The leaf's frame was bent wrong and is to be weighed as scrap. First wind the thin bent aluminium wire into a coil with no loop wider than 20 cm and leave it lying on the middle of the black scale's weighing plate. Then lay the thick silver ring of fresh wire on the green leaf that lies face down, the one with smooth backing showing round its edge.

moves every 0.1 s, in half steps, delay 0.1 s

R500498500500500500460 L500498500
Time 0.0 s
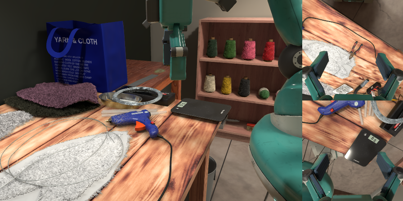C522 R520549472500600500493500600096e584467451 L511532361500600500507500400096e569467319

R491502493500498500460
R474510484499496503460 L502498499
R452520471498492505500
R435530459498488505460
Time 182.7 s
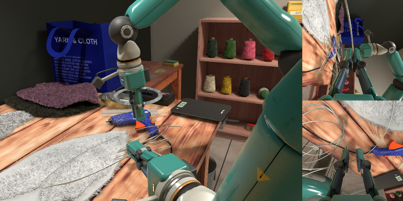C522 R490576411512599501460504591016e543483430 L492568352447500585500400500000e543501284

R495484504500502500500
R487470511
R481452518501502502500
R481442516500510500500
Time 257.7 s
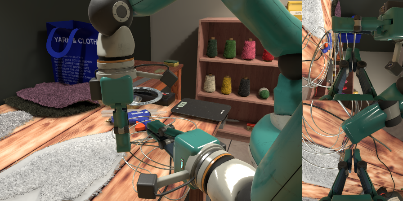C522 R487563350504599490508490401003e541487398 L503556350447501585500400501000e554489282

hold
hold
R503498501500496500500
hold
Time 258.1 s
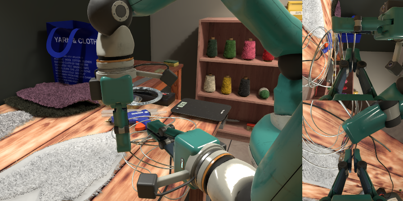C522 R487563350504599490509490401003e541487398 L503556350447501585500400501000e554489282

hold
R500496500500494500500
R500496500499480503500
R501496502497470503500
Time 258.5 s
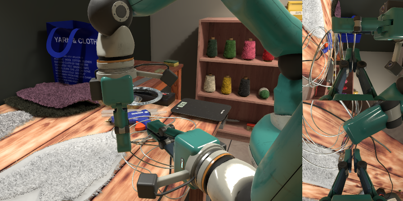C522 R487563350504599490510490401003e541487398 L503556350447501585500400501000e554489282

R496498506501498502500
R489500511504536500500
R485504517507562502500
R482504520509574501500
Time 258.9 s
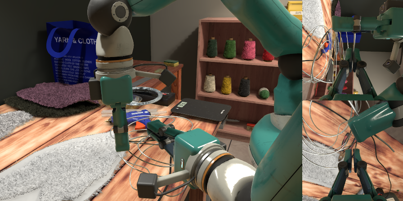C522 R486563351502600491508491401003e540487398 L503556350447501585500400501000e554489282

R483504524511576500500
R484504526511578500500
R484502526510578503500
R486502529510576503500
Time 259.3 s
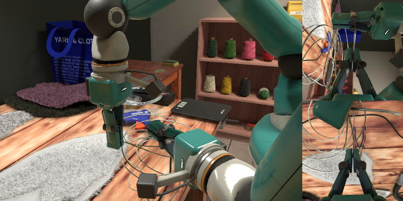C522 R482565356499600498451498413000e539489398 L503556350447501585500400501000e554489282

R488502530508576503500
R490502530509574505500
R494500528508568503500
R496498523508556503500
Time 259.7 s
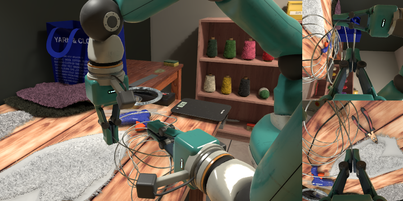C522 R479566363497600506411500454000e538490399 L503556350447501585500400501000e554489282

R497498514505532502500
hold
hold
hold
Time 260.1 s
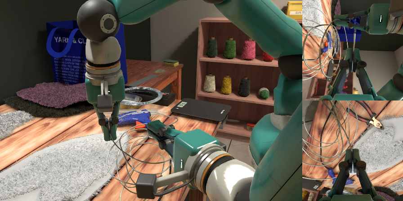C522 R478566366498599510402500479000e537491399 L503556350448501585500400501000e554489282

hold
hold
hold
hold
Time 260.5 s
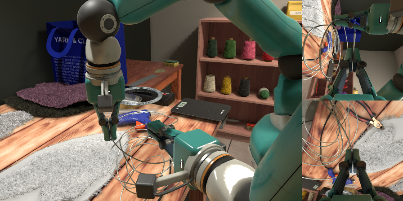C522 R478566366498599510402500479000e537491399 L503556350448501585500400501000e554489282

hold
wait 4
R504484500498504501500 L501496502500500500535
R504472500498506501500
R505464502
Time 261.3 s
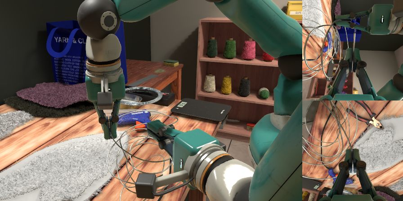C522 R478564366498600509402500480000e538490400 L503556350448501585500400501003e554489282

R503462503
R505460507
R508460510500502500500 L502498499
R510462515
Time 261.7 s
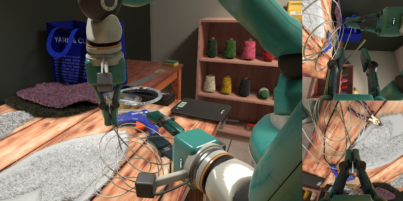C522 R479557367498600509402500481000e540488400 L503556350448501585500400501036e554489282

R514466520502504499500
R518472525
R521476531500504500500
R523478536500506500500
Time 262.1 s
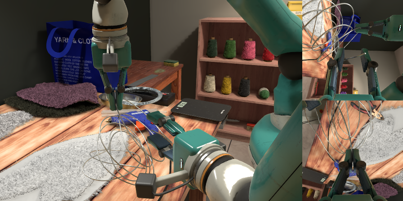C522 R482550372498600510401500484000e543483404 L503556350448501585500400501036e554489282

R522480534
R514486520500502500500
hold
hold
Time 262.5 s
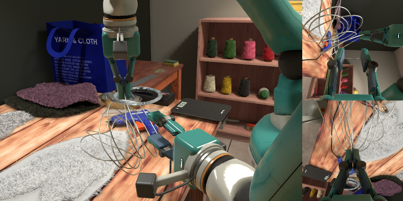C522 R486547378498600510401499486000e547478410 L503556350448501585500400501036e554489282

hold
hold
hold
hold
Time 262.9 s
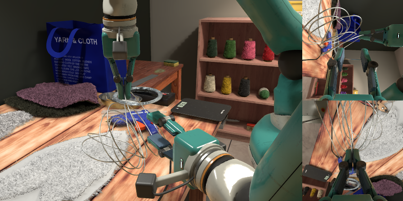C522 R485547378498600510401500486000e547478410 L503556350448501585500400501035e554489282

hold
hold
hold
hold
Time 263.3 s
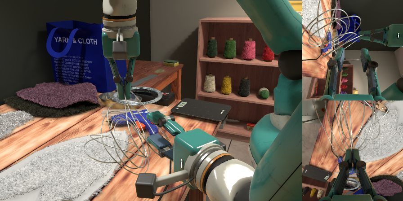C522 R485547378499600510401500486000e547478410 L503556350448501585500400501036e554489282

hold
hold
hold
hold
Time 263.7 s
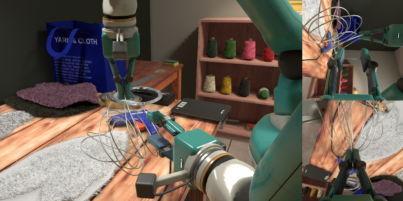C522 R485547378499600510401500486000e547478410 L503556350448501585500400501036e554489282

hold
hold
hold
hold
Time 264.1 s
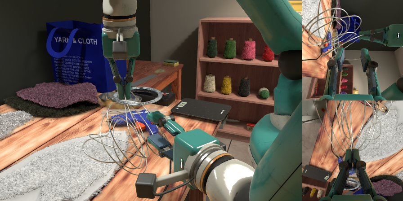C522 R485547378499600510401500486000e547478410 L503556350448501585500400501036e554489282

hold
R513498516500502500500 L507496491502498499500
R524498534500504500500 L514494482
R536496548500508500500 L524492469
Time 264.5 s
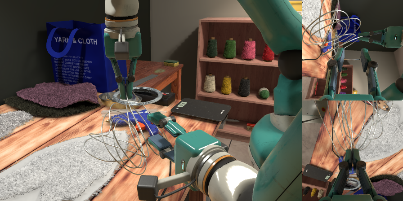C522 R486547379499599510401500487000e548477411 L503556349447500585500400500036e554489282

R543496556500510500500 L529492459
R550496562498512501500 L529492454
R553496569497514499500 L530492456
R558496576499516498500 L530492456
